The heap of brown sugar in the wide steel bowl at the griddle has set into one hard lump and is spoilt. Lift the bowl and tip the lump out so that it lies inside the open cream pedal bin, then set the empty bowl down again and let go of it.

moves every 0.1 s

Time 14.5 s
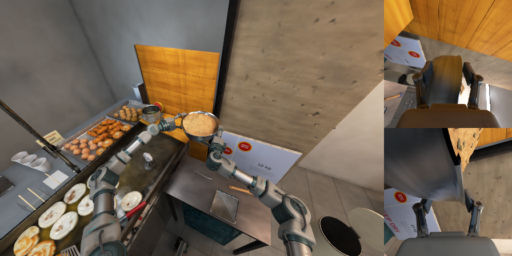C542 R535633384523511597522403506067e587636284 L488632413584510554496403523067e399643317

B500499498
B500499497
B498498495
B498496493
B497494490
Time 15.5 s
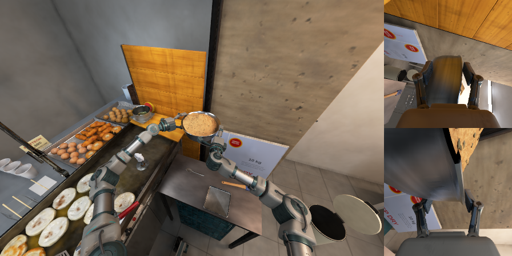C542 R536633384523511597522403506067e588636283 L488632413584510554496403523067e400642317

B495492483
B496492483
B496492484
B496493486
B496494488
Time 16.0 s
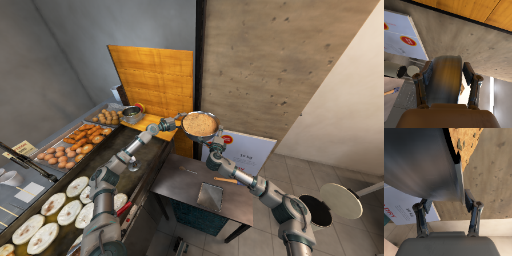C542 R536633384523511597522403506067e587636283 L488632413584510554496403523067e399643317

B497495489
B498496492
B499497495
hold
B499499498
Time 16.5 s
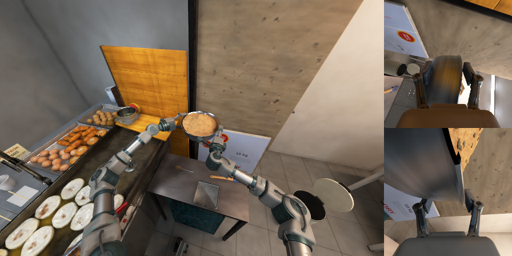C542 R535633385523511597522403506067e587636284 L488632413584510554496403523067e399643317

B499499497
B498497494
B498496492
B497494489
B497493487
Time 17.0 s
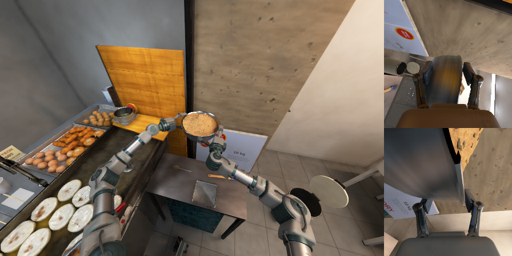C542 R536633384523511597522403506067e589636283 L488632413584509554496403523067e400642316

B496492485
B496492484
B495492484
B495492484
B495492483
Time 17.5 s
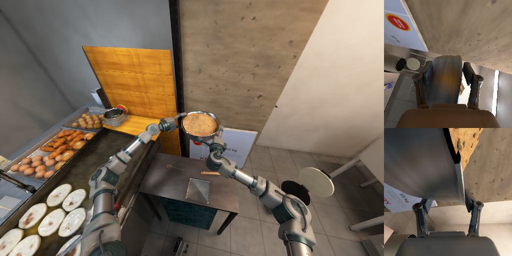C542 R536633384523511597522403506067e588636283 L488632413584510554496403523067e399642317

B496492484
B496492485
B496493487
B497495489
B498496491
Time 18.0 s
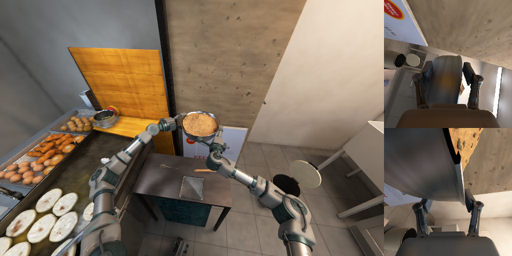C542 R535633384523511597522403506067e587636284 L488632413584510554497403523067e399643317

B498497493
hold
B500499498
B499498496
B498496492
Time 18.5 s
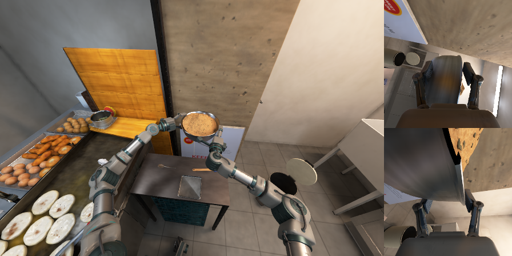C542 R535633384523511597522403506067e588636283 L488632413584510554496403523067e400643316

B497494488
B496492486
B496492486
B496493488
B497496491
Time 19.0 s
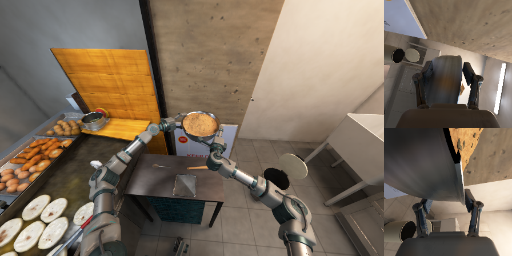C542 R536633384523511597522403506067e588636283 L488632413584510554497403523067e399642317

hold
B500500498
B500499497
B500497494
B500494491
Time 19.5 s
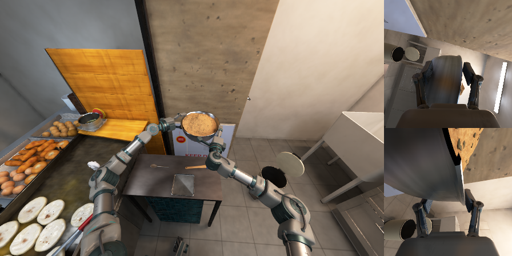C542 R535633384523512597522403506067e588636283 L488632413584509554496403523067e400643316

B500492489
B499492487
B499491485
B499491484
B499491484
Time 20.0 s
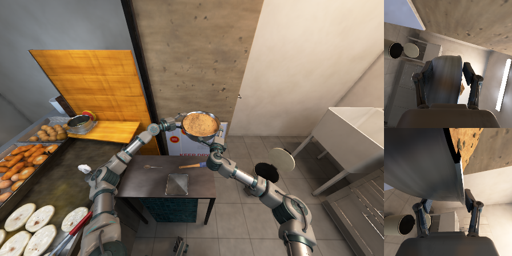C542 R536633384523511597522403506067e589636282 L489632413584510554496403523067e401642317

B499491483
B499491483
B499491484
B499491485
B500492486
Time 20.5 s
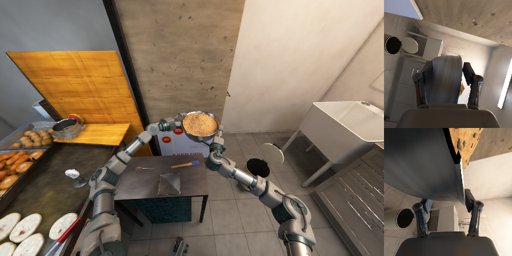C542 R536633384523511597522403506067e589636283 L488632413584510554496403523067e401643317

B500493488
B499494490
B499496493
B500498496
hold
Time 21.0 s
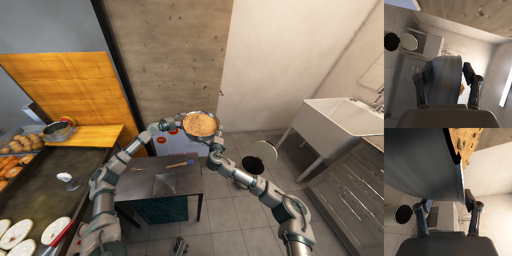C542 R535633385523511597522403506067e587636284 L488632413584510554497403523067e399643317

B500499498
B500498496
B500496494
B499494491
B499493488
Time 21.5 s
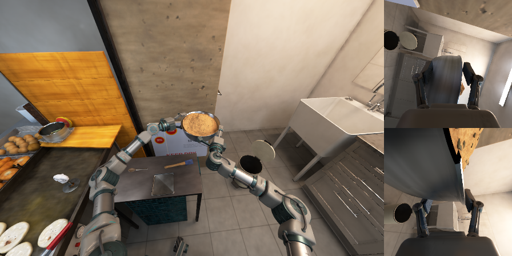C543 R536633384523512597522403506067e589636283 L488632413584509554496403523067e401642316

B499492487
B499491485
B499491484
B499491483
B499490483
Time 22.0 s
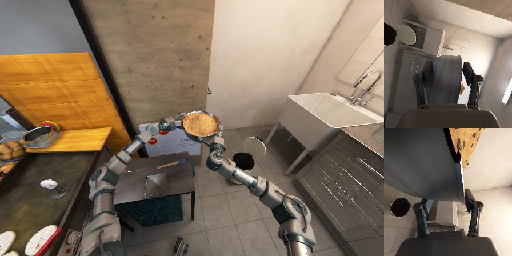C542 R536633384523511597522403506067e588636283 L488632413584510554497403523067e400642317

B499490483
B500491484
B500492485
B499493487
B499494489
